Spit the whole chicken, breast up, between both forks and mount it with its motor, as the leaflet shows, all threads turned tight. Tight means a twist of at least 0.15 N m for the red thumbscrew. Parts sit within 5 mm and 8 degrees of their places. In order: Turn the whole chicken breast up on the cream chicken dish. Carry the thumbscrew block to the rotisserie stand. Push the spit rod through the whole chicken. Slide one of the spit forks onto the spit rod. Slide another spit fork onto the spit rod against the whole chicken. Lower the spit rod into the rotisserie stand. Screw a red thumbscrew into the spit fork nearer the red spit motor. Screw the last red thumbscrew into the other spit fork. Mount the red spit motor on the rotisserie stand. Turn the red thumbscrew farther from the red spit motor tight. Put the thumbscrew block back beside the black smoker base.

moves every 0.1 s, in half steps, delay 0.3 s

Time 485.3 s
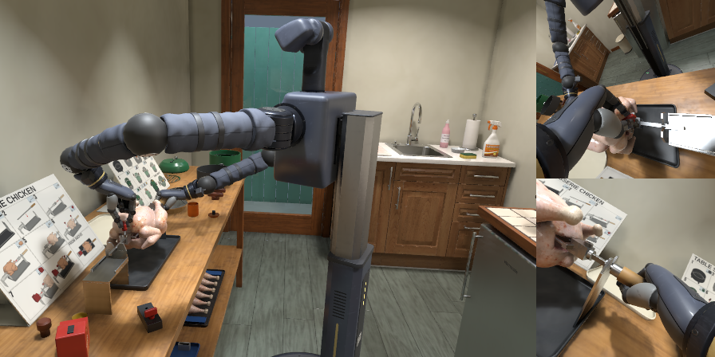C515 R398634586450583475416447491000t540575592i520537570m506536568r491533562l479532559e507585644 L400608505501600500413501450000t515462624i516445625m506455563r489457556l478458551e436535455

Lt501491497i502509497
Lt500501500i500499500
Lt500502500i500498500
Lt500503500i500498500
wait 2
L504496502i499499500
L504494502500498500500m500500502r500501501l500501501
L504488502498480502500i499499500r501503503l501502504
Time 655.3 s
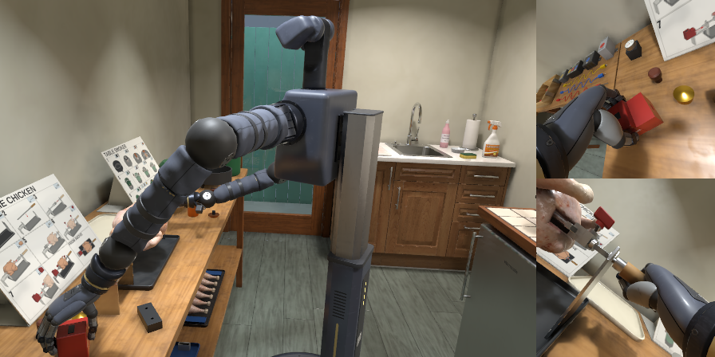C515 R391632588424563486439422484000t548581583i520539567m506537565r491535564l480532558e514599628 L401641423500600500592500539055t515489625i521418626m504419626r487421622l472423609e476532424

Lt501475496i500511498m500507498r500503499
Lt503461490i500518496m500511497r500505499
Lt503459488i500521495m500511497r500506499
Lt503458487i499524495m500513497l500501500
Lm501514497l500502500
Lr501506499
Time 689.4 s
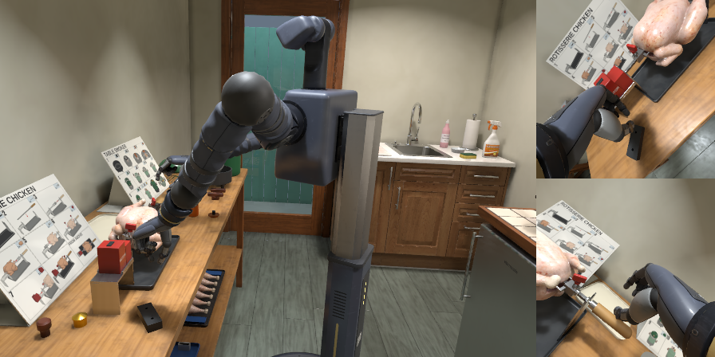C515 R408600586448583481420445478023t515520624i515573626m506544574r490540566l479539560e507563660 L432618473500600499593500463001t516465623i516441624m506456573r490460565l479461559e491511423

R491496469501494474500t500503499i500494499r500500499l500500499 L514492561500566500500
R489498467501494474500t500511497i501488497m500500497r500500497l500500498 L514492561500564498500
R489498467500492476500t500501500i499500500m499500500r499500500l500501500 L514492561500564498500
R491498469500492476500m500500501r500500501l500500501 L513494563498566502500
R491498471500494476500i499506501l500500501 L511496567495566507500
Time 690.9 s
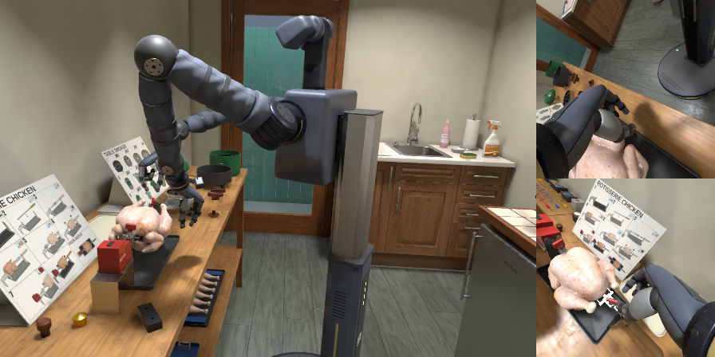C515 R403600564509597476407500462010t515529624i515564625m506544575r490540566l478539560e482534634 L441615527477597495441482421011t515472625i515435626m506456574r490460566l479461560e437494476

Re500512500
R502500498 L502500498
hold
hold
hold
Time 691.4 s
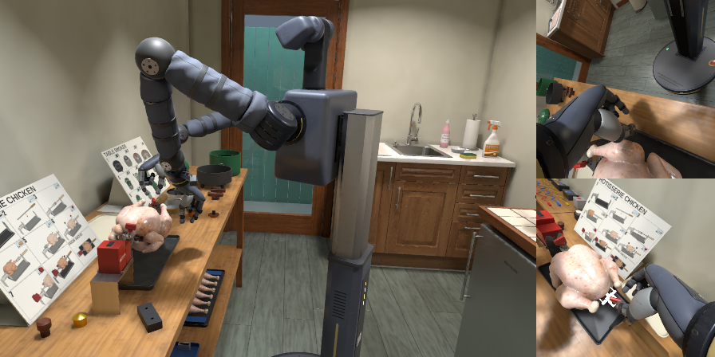C515 R403602563510597476408500462010t515529624i515564625m506544575r490540566l478539560e482539633 L439617536474596497431479430011t515472625i515435626m506456574r490460566l479461560e434494487

hold
L500500498
L500500498
hold
L500500500
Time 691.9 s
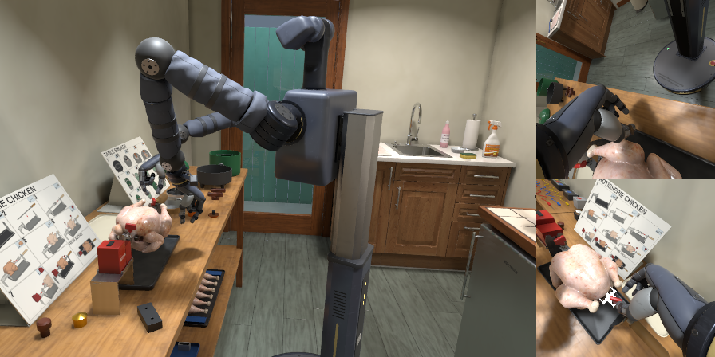C515 R403603563510597476408500462010t515529624i515564625m506544575r490540566l478539560e482539634 L439617536473596497432479430011t515472625i515435626m506456574r490460566l479461560e433494487

hold
hold
R504514496500498500500e500520498
R505528491500494500500e499540492 L500500500
R505532491e503540494
R503526494e501530494
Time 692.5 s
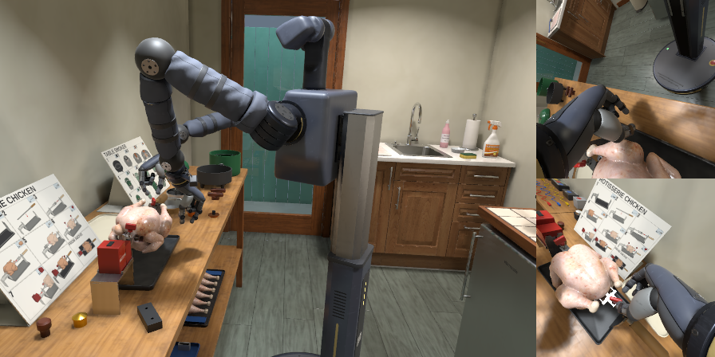C515 R403603563510597476408500462010t515529624i515564625m506544575r490540566l478539560e482539634 L439617536473596497432479430011t515472625i515435626m506456574r490460566l479461560e433494487

R502516496e502522496
Re502512500
hold
R502500500
hold
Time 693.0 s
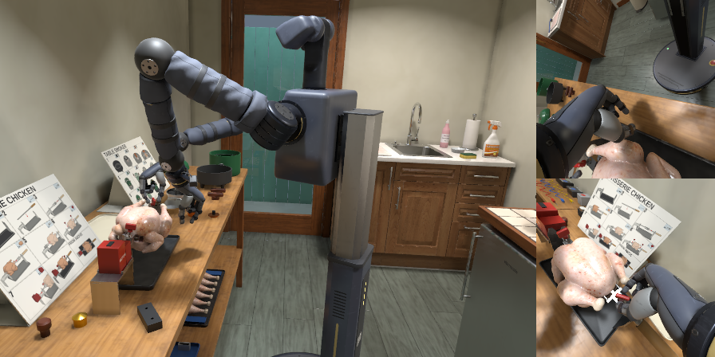C515 R404609561511597476409500459010t515529624i516564625m506544575r490540566l478539560e482548632 L439617536473596497432479430011t515472625i515435626m506456574r490460566l479461560e433495487

hold
Rt500505500i500498501
Ri500497500
R500500500t500505500i500495500
Rt500504500i501494500
Rt499504500i500495500
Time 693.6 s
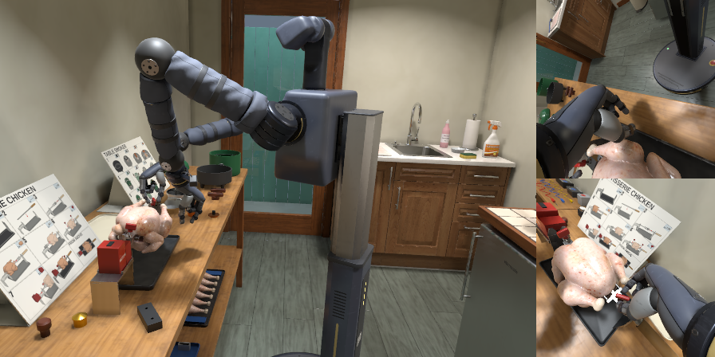C515 R404609561511597476409500459008t515531624i515564626m506544575r490540566l478539560e483549633 L439617536473596497432479430011t515472625i515435626m506456574r490460566l479461560e433495487

Rt500504500i501495500
Rt500499500i501495500
Rt500503499i500496499m500500499
Rt501509497i501493497m500500498r500500498l501500498
Rt501515495i501489495m500500497r500500497
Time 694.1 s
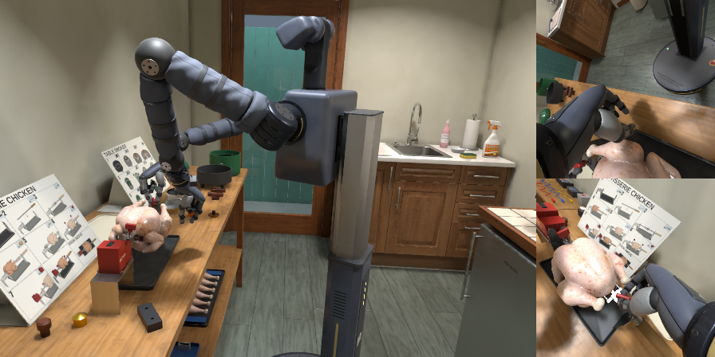C515 R404609561511597476409500459000t515536625i516557626m506544575r490540566l478539560e482549632 L439617536473596497432479430011t515472625i515435626m506456574r490460566l479461560e433495487

Ri502489495m500500497r500500497l501500497
Ri502488496m500500497r500500497
Rm500500497r500500497l501500497
Rm500500497r500500497
Ri502488495m500500497r500500497l500500498
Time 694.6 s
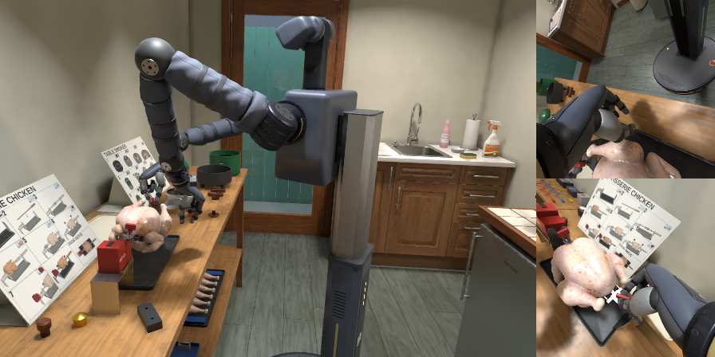C515 R404609561511597476409500459000t515537624i516556625m506544571r490540563l479539557e482549632 L439617536473596497432479430011t515472625i515435626m506456574r490460566l479461560e433495487

Rt502513496m500500497r500500497l500500498
Re502510500
R498498500m500500497r500501498l500501498
R496498500e502514496
R494498499e501514494
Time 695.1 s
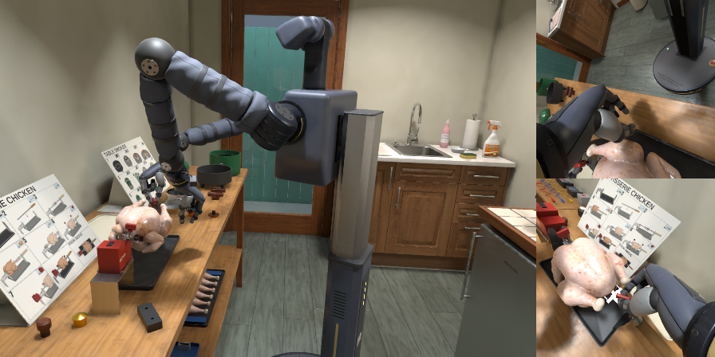C515 R404609561511597477409500459000t515537624i516555625m506544567r491540559l479539554e482549632 L439617536473596497432479430011t515472625i515435626m506456574r490460566l479461560e433495487

R494498501m500501498r499501499l500501499e499508494
R494500501
R494500501
R496498500r500502499l500501499
R496498500
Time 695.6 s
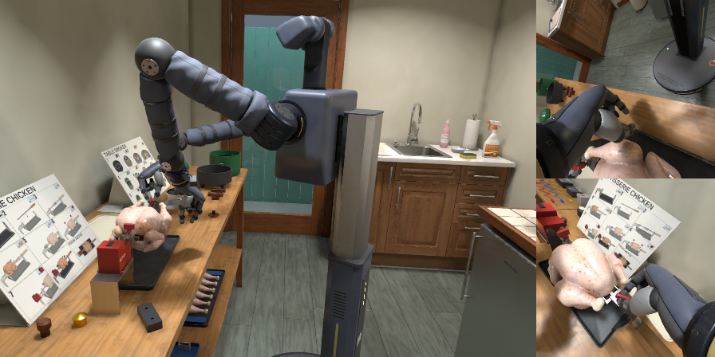C515 R403609561511597476409500459000t515538624i516556625m507545564r490541557l478541552e483552631 L439617536473596497432479430011t515472625i515435626m506456574r490460566l479461560e433495487

hold
hold
hold
R498500500 L482510500
L466520499498502502500
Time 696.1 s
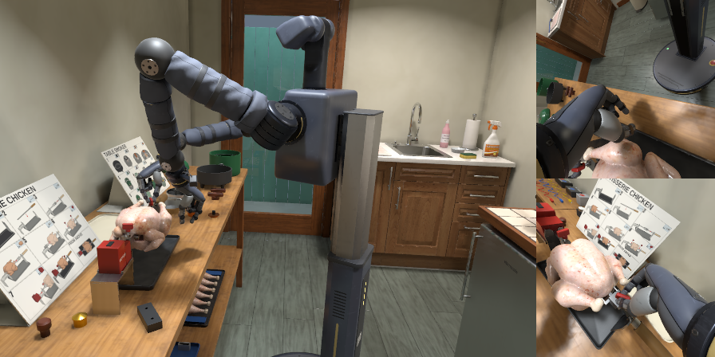C515 R402609561511597477409500459000t515538624i516556625m507545563r490543556l478542551e482552630 L439617536473596497432479430011t515472625i515435626m506456574r490460566l479461560e433495487

R496498498 L464520498
L470510499
R498500500 L480504500
L490500499
L492500501
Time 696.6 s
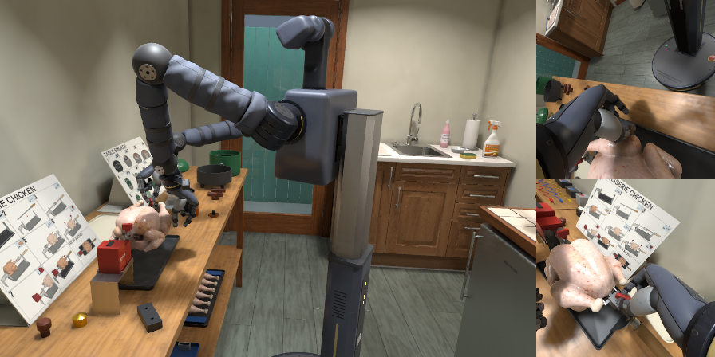C515 R402609561511597476409500459000t515538624i516555625m507545563r490543556l478542551e482552630 L433620536473596497431478431011t515472625i515435626m506456574r490460566l479461560e432498487

L490500501
L490500503
L490500503
L490500501t497503500
Lt495503500
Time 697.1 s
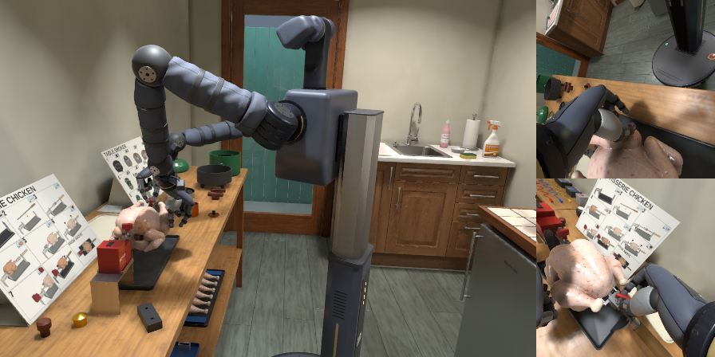C515 R402609561511597476409500459000t516538624i516555625m507545563r490543556l478542551e482552630 L430620536473596497431478431010t517470624i515435626m506456574r490460566l479461560e431499487

Lt494505500
hold
L494500503t493506501
Lt493507501
L500500502t493507501
L506500501t492508501
L508500501
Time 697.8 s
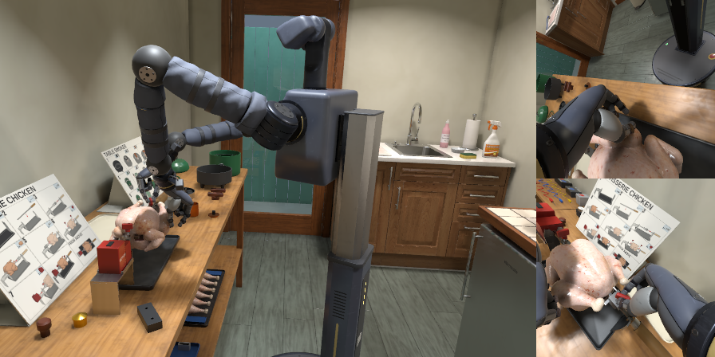C515 R402609561511597476409500459000t516538624i516556625m507545563r490543556l478542551e482552630 L429620536473596497431478431008t518469623i515435626m506456574r490460566l479461560e431499487

L510500501
L508500501
hold
Lt499501500
Lt500499500
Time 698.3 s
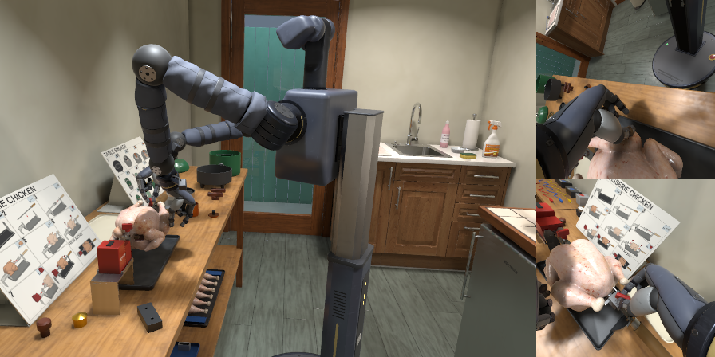C515 R402609561511597476409500459000t516538624i516555625m507545563r490543556l478542551e482552630 L432620536473596497431478431014t512475625i515435626m506456574r490460566l479461560e431498487

Lt501499500
Lt502498500
Lt503497500
L496502498502500498500t503497500
L492502499
L490500499
L492500499
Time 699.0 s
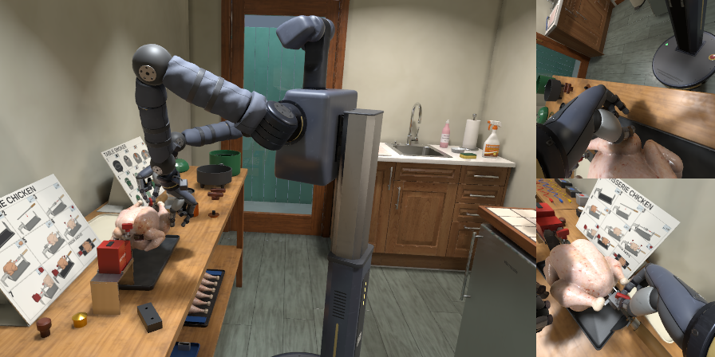C515 R402609561511597476409500459000t516538624i516555625m507545563r490543556l478542551e482552630 L432620536473596497431478431013t513474625i515435626m506456574r490460566l479461560e431498487

L492500501
L490500501t499501500
L490500501t498502500
L490500501
Lt496505500
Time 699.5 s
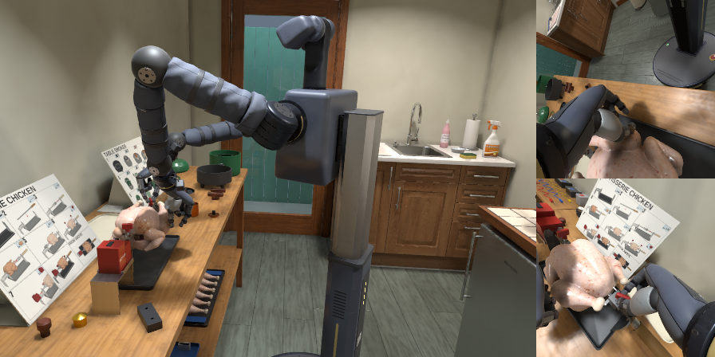C515 R402609561511597476409500459000t516538624i516556625m507545563r490543556l478542551e482552630 L430620536474596498431479431009t517470624i515435626m506456574r490460566l479461560e431499486

Lt494506501
Lt493507501
Lt493508501
L492502501t492508501
Lt491509501
L498500502t491510501
L504500502t491510501
L508500501t491510501
